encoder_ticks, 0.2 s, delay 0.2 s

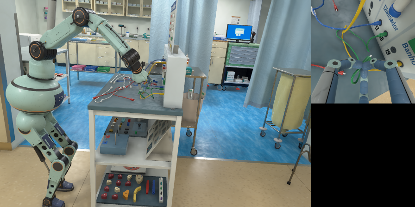R joints 21 43 78 51 57 -5, 621 -86 952, 32 53 -78, 71 -69 -17, 1, tips 0 -9 134, 5 3 130, -8 7 134. Torso joints 274. Base. Camera 667 -1475 1336, 2 94 -33, 100 1 7
2293,2533,2935,2628,2694,1994,1,0,-9,134,5,3,130,-8,7,134,274,0,0,2048

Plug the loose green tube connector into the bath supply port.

2313,2558,2987,2891,2667,1996,0,0,2,126,-3,-2,124,6,-4,121,274,0,0,2048
